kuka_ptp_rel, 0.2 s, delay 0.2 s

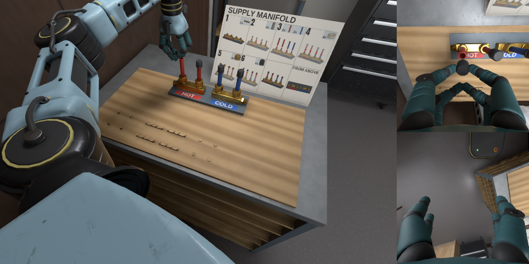R joints 150 54 -130 92 -58 101 119, 447 -320 360, 0 0 -100, 0 100 0, 112, tips 19 -66 131, 19 66 131, -19 66 131, -19 -66 131. L joints 86 69 -73 67 -97 102 -73, 494 526 198, 0 0 -100, 35 -94 1, 17, tips 19 16 130, 19 -17 131, -19 -5 126, -19 6 126. Torso joints 731. Base. Head 44 53. Camera 107 52 563, 43 42 -80, 69 -72 0

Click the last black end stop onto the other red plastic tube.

R: PTP_REL {A1 0.05, A2 0.05, A3 0.00, A4 0.07, A5 0.00, A6 0.02, A7 0.04}
L: PTP_REL {A1 0.09, A2 -1.54, A3 -0.17, A4 -2.65, A5 -0.54, A6 -0.44, A7 -1.14}
L: GRIP(1.7)
